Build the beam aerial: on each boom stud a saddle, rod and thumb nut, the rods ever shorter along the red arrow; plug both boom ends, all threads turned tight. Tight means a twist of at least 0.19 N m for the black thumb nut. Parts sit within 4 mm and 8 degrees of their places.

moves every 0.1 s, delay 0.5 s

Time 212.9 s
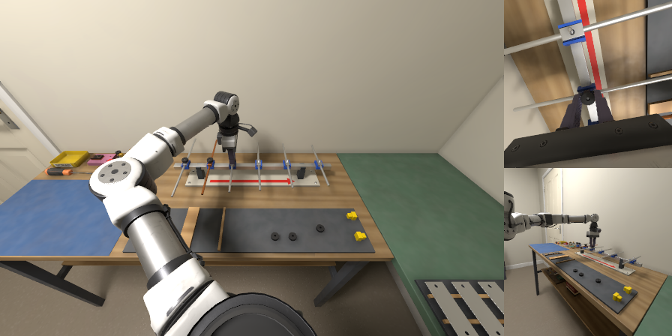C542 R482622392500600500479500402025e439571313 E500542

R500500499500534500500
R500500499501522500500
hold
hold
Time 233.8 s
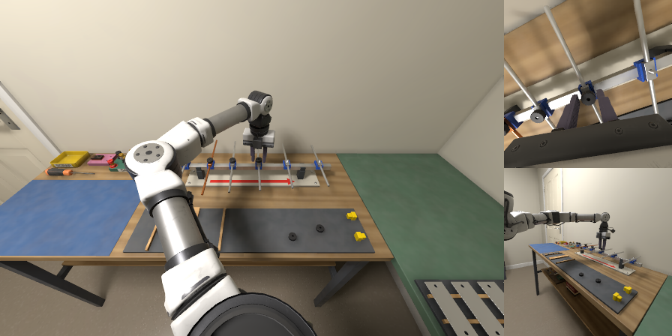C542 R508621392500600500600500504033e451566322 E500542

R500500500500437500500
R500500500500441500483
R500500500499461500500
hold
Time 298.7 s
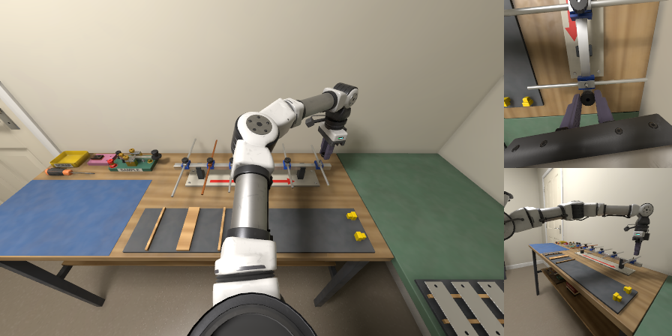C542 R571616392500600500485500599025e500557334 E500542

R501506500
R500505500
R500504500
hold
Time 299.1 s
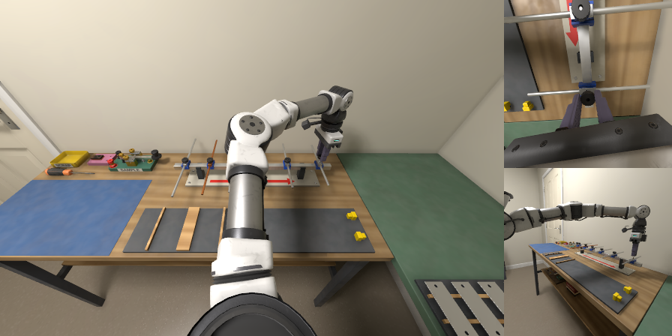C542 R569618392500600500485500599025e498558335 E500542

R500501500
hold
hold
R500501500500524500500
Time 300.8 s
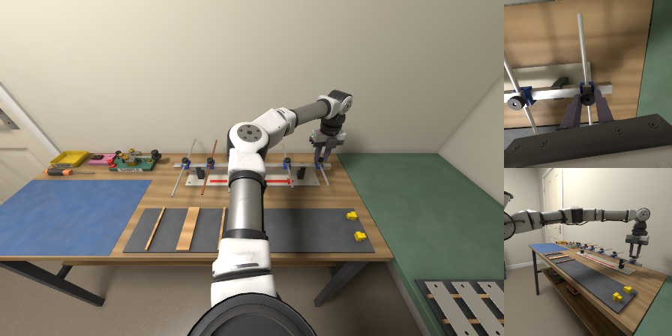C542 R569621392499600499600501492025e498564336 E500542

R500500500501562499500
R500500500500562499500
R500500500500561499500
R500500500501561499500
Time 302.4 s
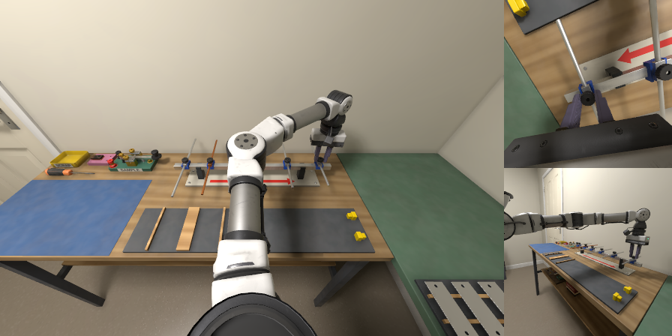C542 R569621392499600500403500524025e498570337 E500542

R500500500499475500500
R500499500499453500500
R500499500499440500500
R500500500500437500500
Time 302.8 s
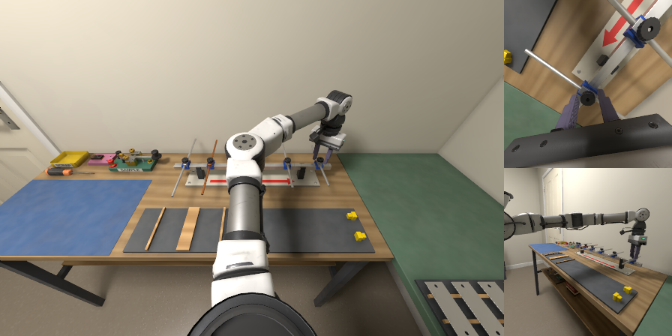C542 R569621392500600500423500563033e497571337 E500542

R500500500499436501500
R500500500499437500500
R500500500499437500500
R500500500499437500500
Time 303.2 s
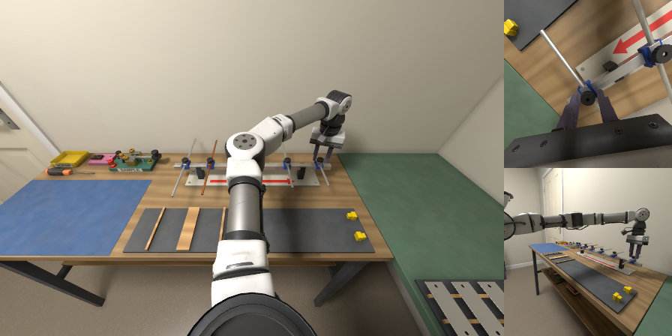C542 R569621392500600500401500515033e497570337 E500542

R500500500499436501500
R500500500499437501500
R500500500500437500500
R500499500500437500500
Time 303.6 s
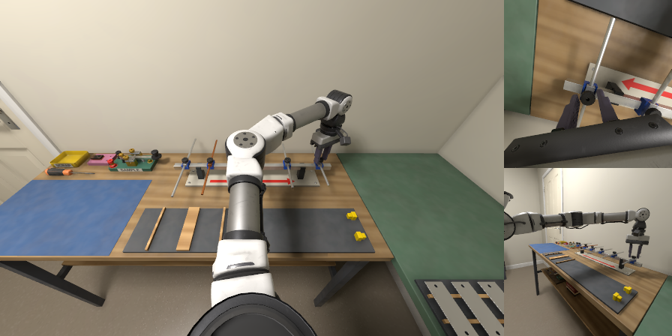C542 R569621392500600500426500433033e497569337 E500542

R500500500499436500500
R500500500499436500500
R500500500499437500500
R500500500499437501500
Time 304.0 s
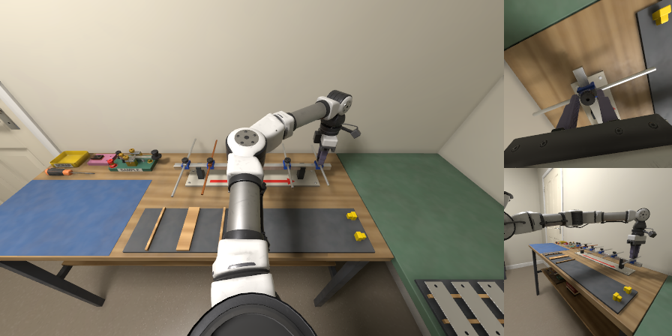C542 R569621392500600499493499400033e498568337 E500542

R500500500499437501500e501498499
R501500500500437500500
R501500500500437500500
R500500500499437500500
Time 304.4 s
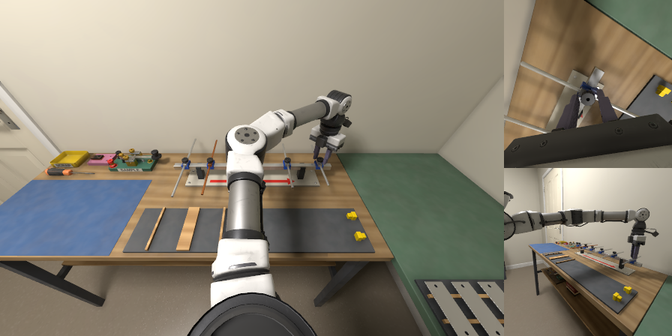C542 R569621392500600500580500440033e497565336 E500542

R500500500499437501500
R500500500499436501500
R500500500499436500500
R500500500499441500483
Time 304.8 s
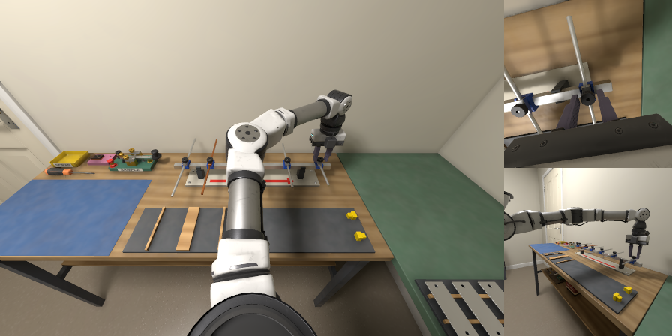C542 R569621392500600500597500523033e497564336 E500542

R500500500500462500500
R501500499500484500500
hold
hold
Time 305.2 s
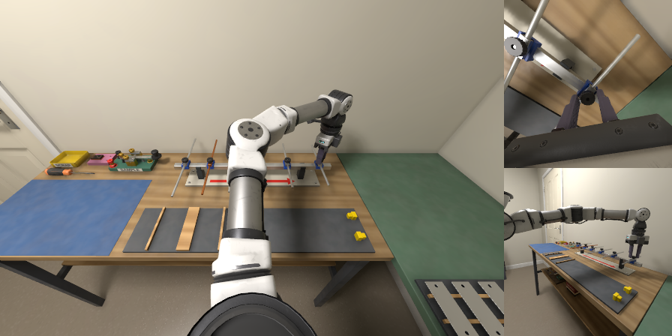C542 R569621392500600500553500585033e498562336 E500542

hold
R500500500500525500500
R500500500500549500500
R500500500501562500500
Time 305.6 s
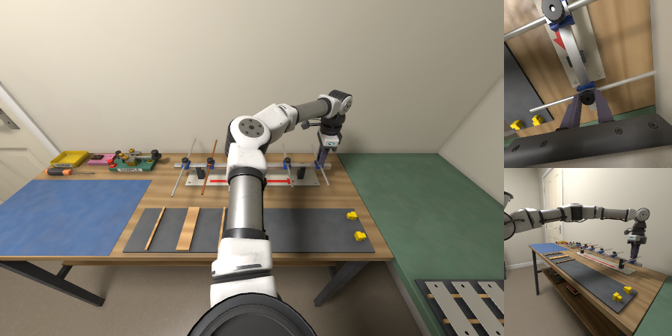C542 R569621392500600500510500599025e498560335 E500542

R500500500501563500500
R500500500501564499500
R500500500501564499500
R500500500501563499500
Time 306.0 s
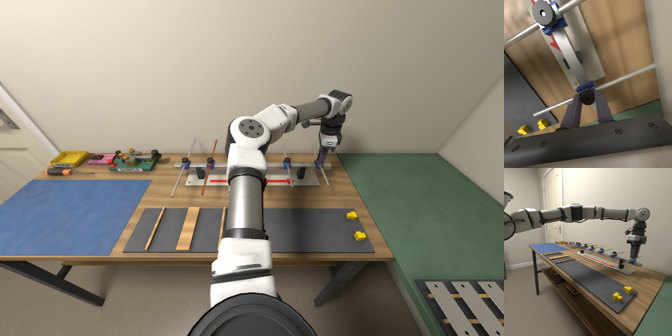C542 R569621392500600500541500591025e498561335 E500542

R500500500501563499500
R500500501501563498500
R500500501501563498500
R500500500501563498500
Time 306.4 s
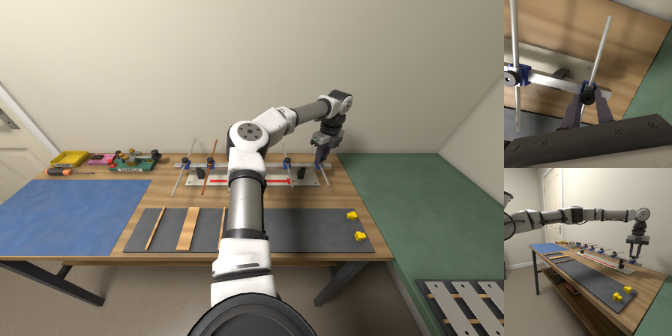C542 R569621392499600499596501526025e498564336 E500542

R500500500501564499500
R501500500500564499500
R501500500500563499500
R501500500501563499500
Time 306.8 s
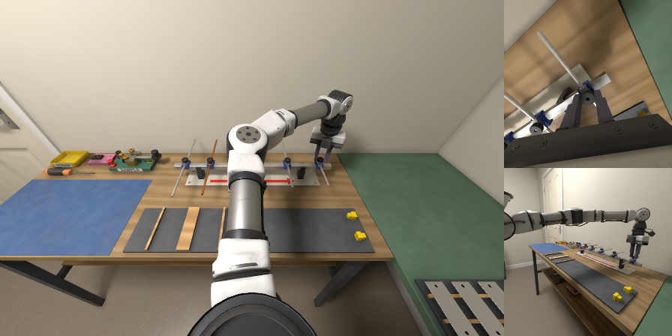C542 R569621392499600500582501443025e498566336 E500542

R501500500501564499500
R500500500501564499500
R500500500501563499500
R500500500501563499500
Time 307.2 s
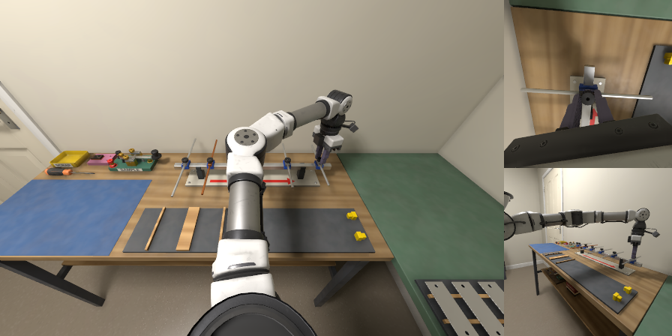C542 R569621392500600500519500402025e497567337 E500542

R501500499501563499500
R500500499501564499500
R500500499501564499500
R500500499501564499500
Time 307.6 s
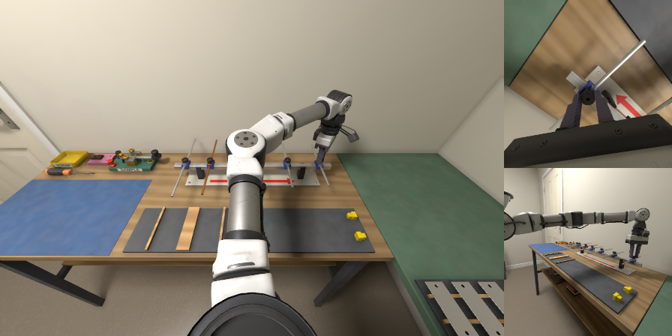C542 R569621392500600500436499423025e497569337 E500542

R500500499500559499510
R500500499500539499508
hold
hold
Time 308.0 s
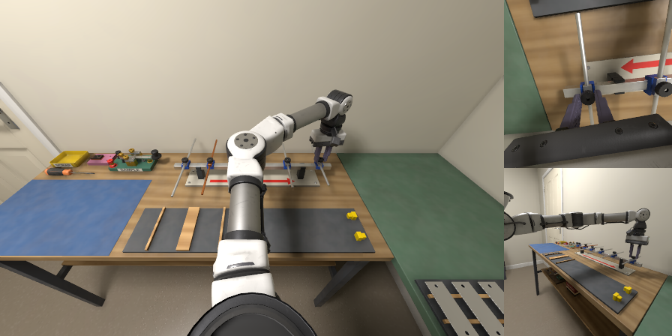C542 R569621392499600500400499501025e498570337 E500542

R499500500500496500500
R500500500500476500500
R500500500499453500500
R500500500499439500500
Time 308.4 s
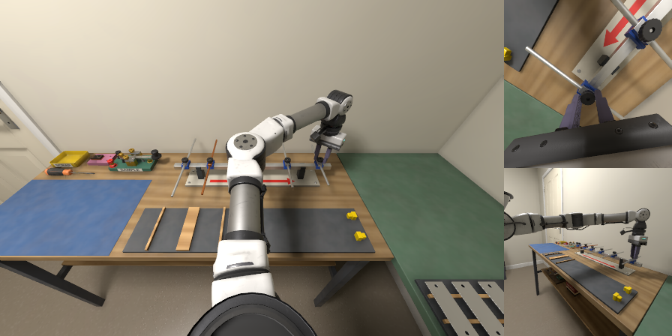C542 R569621392500600500422500563033e498571337 E500542

R500500500499437500500
R500500500500437500500
R500500500499437500500
R500500500499436500500
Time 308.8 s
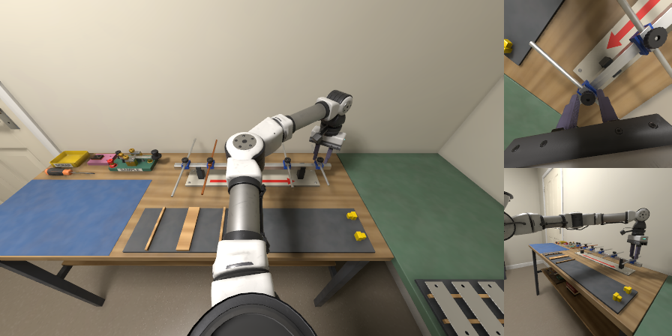C542 R569621392500600500407500536033e497571337 E500542

R500500500499436500500
R500500500499437501500
R500500500499437501500
R500500500499437500500
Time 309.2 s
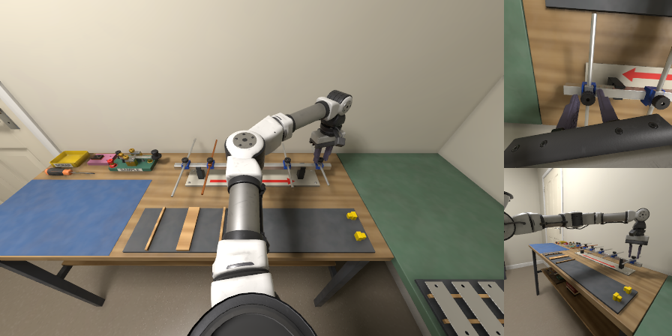C542 R569621392500600500408500461033e497570337 E500542

R500500500500437500500
R500500500500437500500
R500500500499437500500
R500500500499436500500
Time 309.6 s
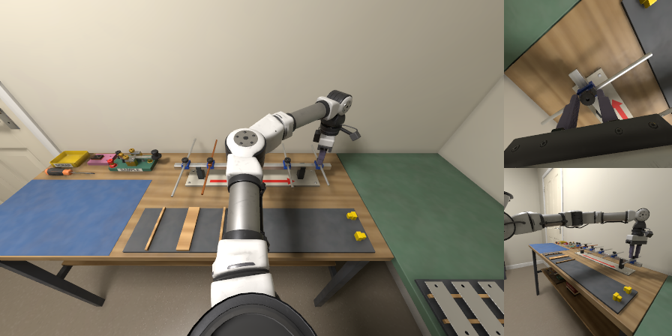C542 R569621392500600500482500402033e498568337 E500542

R500499501499436500500e501498500
R500500500499437501500
R500500500499437501500
R500500500500437501500
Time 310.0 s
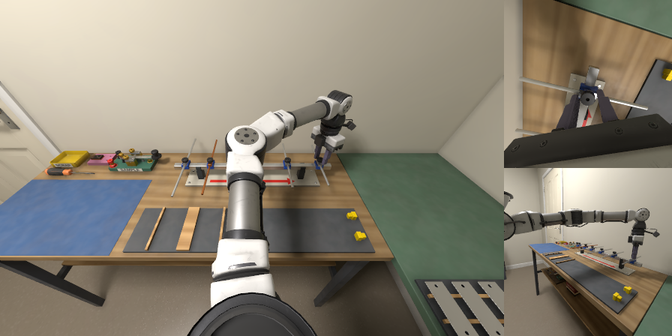C542 R569621392500600500556500417033e497566337 E500542

R501500500500437500500
R500500500499437500500
R500500500499436500500
R500500500499436500500
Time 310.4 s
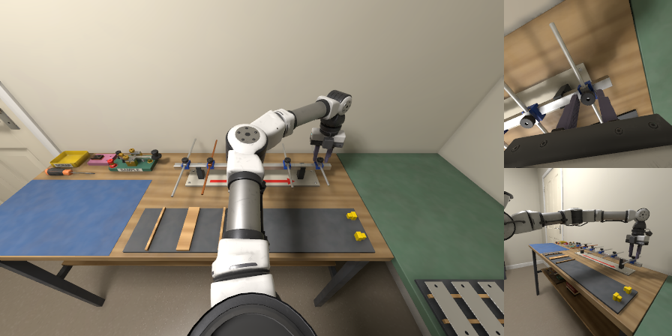C542 R569621392500600499600500491033e498565336 E500542

R500500499499441500483
R500500500500462501500
R500500500500484501500
R501500500500497500500
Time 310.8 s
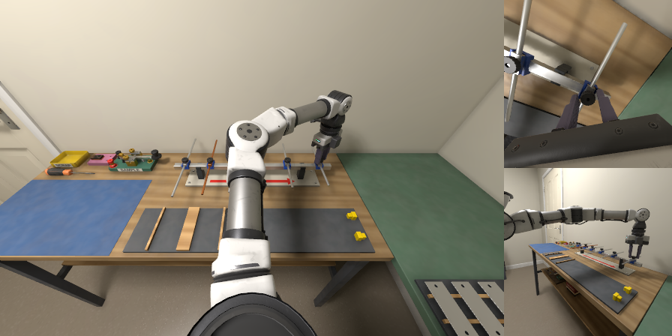C542 R569621392500600500562500578033e498562336 E500542

hold
hold
hold
hold
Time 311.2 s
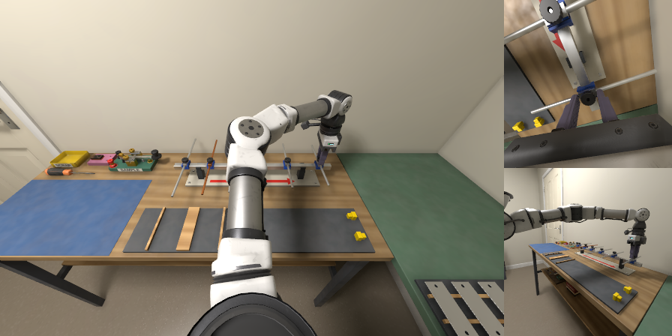C542 R569621392500600500511500599030e498560335 E500542

R500499500500525500500
R500499500500549500500
R500499500500562499500
R500499500501563499500
R500499500501563499500
R500499500501563499500
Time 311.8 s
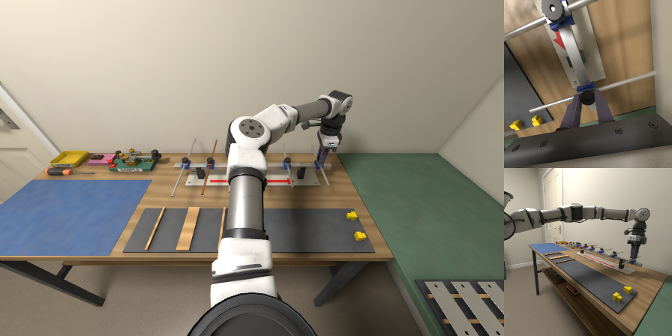C542 R569621392500600500510500599025e498560335 E500542

R500499500501563499500
R500499500501564499500
R500499500501564498500
R500499500501563498500
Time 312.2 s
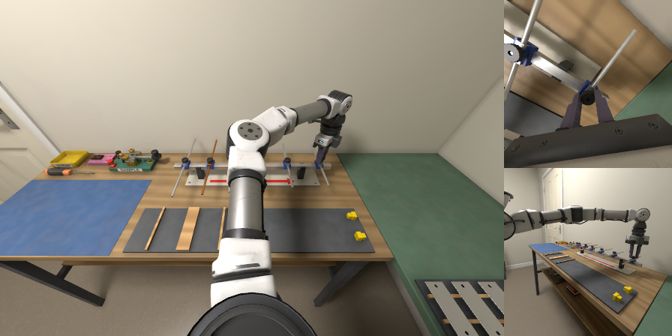C542 R569621392500600500576501565025e498563336 E500542

R500499500501563498500
R500499500500563499500
R500499500500563499500
R500499500500563499500
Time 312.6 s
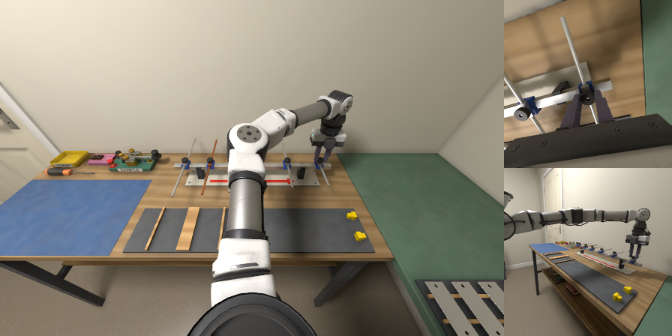C542 R569621392499600500599501483025e498565336 E500542

R500499500500564499500
R501499500501564499500
R500499500501564499500
R500499500501563499500
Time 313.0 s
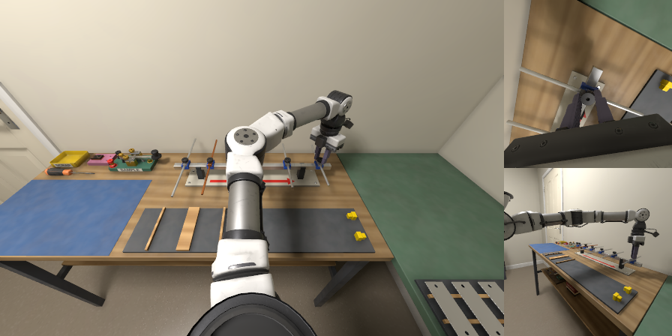C542 R569621392500600500540500408025e497567337 E500542

R500499500501563499500
R500499499501563499500
R500499499501564499500
R500499499501564499500
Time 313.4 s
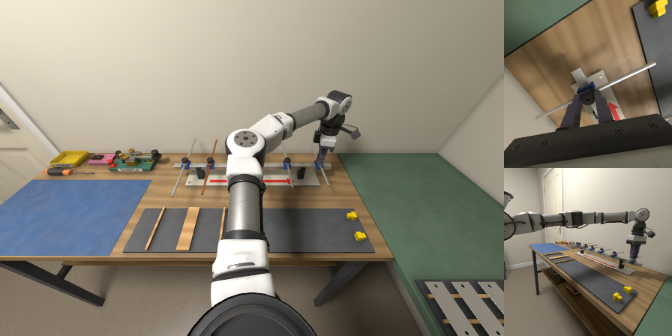C542 R569621392500600499454499411025e497569337 E500542

R500499499501563499500
R500499499501559499510
R500499499500539499508
R499499499500517499500
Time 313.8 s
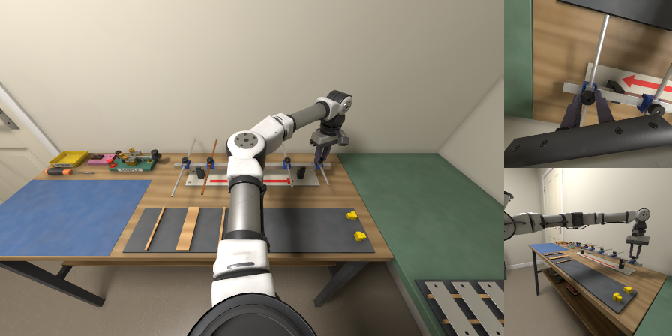C542 R569621392499600499402499478025e498570337 E500542

hold
R500501500500496500500
R500501501499475500500
R500501500499452500500
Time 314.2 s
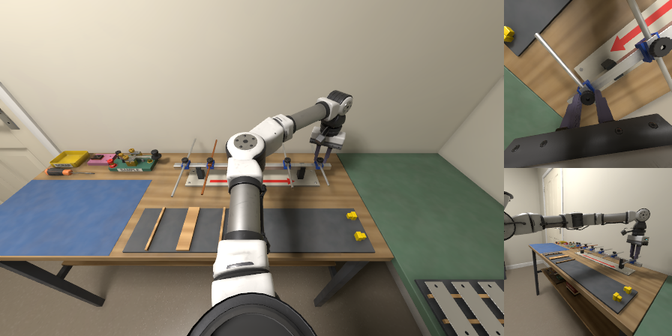C542 R569621392499600500419499558025e498571337 E500542

R500500500499439500500
R500500500500437500500
R500499500500437500500
R500499500499437500500
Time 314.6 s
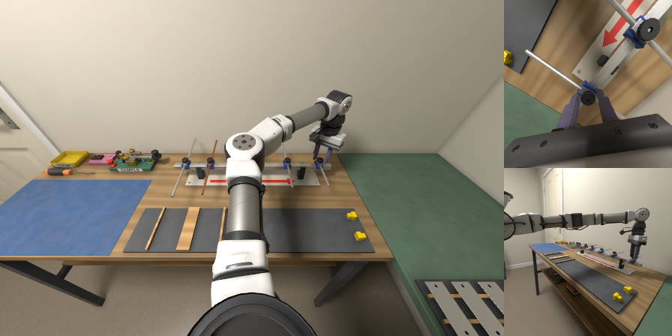C542 R569621392500600500422500562033e497571337 E500542

R500500500499437500500
R500501500499437500500
R500500500499437500500
R500500500499436500500
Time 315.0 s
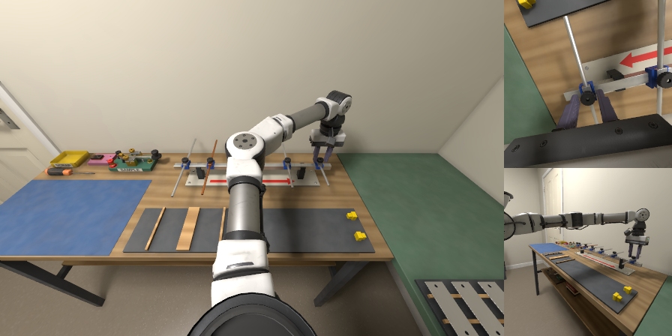C542 R569621392500600500400500493033e497570337 E500542

R500500500499436501500
R500500500499437501500
R500499500499437500500
R500500500500437500500
